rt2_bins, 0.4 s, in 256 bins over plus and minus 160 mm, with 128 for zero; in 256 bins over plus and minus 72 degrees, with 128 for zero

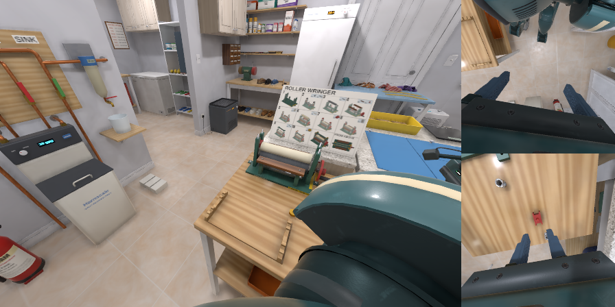R -54 -691 146, 0 -1 -100, 37 -93 1, 34. L 260 124 418, 0 0 -100, 0 100 0, 110. Base. Head -39 34. Camera 98 -55 510, 64 -51 -57, -62 -78 0

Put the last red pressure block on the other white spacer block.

0 128 128 95 128 128 128 175 128 128 128 128 128 128 0 128 128 128 128 128
